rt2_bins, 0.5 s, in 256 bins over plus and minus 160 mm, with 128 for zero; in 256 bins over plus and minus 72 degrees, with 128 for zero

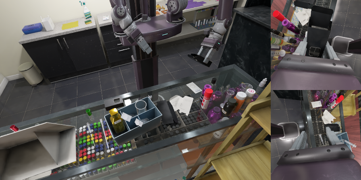R 357 -119 265, 30 48 -83, 94 1 35, 68. L 406 200 143, 29 -60 -75, -96 -12 -27, 55. Base. Camera 1047 -313 682, -70 10 -70, 25 96 -11

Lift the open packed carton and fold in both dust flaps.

0 136 168 119 135 119 130 72 135 28 133 122 110 117 116 128 128 128
